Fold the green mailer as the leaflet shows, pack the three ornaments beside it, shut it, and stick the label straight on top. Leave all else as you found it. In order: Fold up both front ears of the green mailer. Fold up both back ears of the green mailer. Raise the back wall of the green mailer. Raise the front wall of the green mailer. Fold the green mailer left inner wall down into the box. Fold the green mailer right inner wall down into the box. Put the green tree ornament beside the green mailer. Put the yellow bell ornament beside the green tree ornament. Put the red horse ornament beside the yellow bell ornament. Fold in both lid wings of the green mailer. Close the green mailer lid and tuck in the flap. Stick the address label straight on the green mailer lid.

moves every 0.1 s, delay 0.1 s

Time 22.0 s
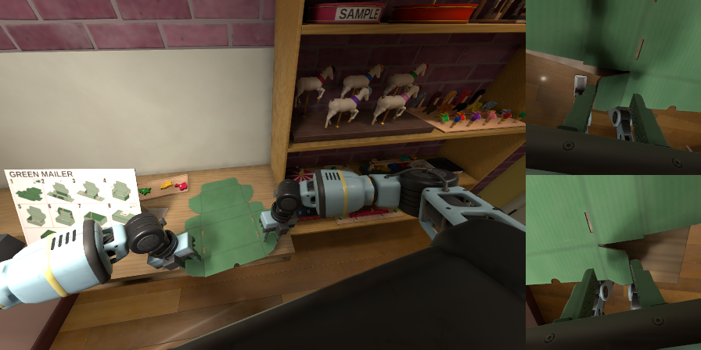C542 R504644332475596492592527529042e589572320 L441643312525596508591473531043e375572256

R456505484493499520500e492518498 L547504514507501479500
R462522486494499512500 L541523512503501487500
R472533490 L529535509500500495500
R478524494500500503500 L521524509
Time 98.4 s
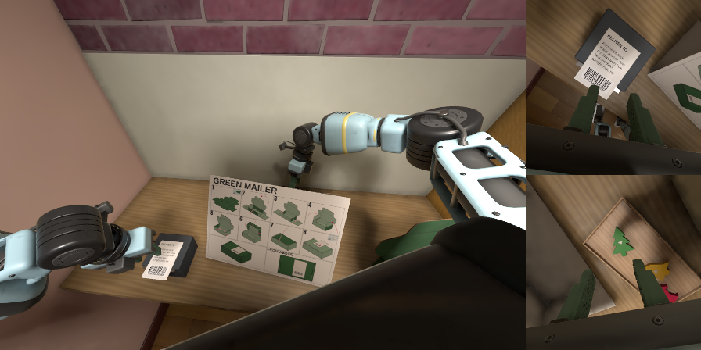C542 R530627375491599491552512585047e583542326 L424612303498596529595493530036e365569240

R500543500
R500523500
hold
hold
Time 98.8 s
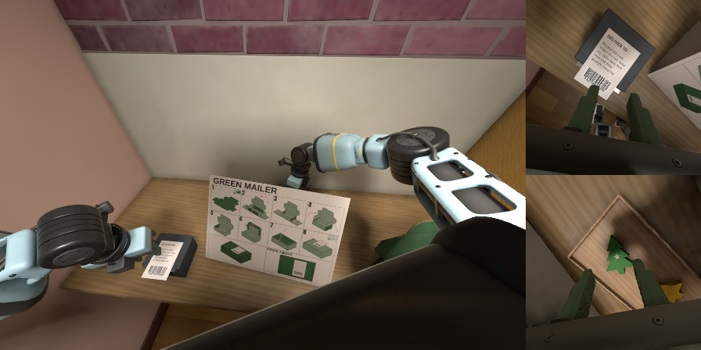C542 R530642375491599491552512585047e579552327 L424612303498596529595493530036e365569240

R500500500
R500502500500499500500
R501510499500497500500
R502519498500495500500
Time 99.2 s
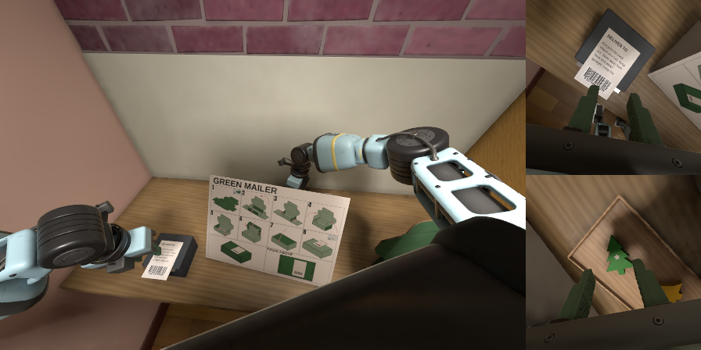C542 R530643376491599491551512585047e579552327 L424612303498596529595493530036e365569240

R502523498500495500500
R501521499500496500500
R501519500
R500516500
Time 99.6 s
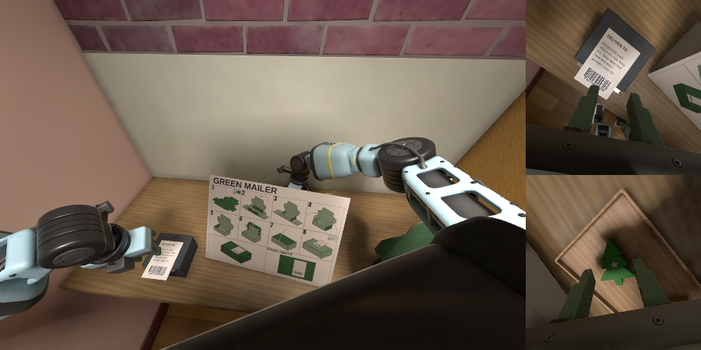C542 R531652375491599490545513589047e576558327 L424612303498596529595493530036e365569240

R500509500
R500503500
hold
hold
R500501500500500500497
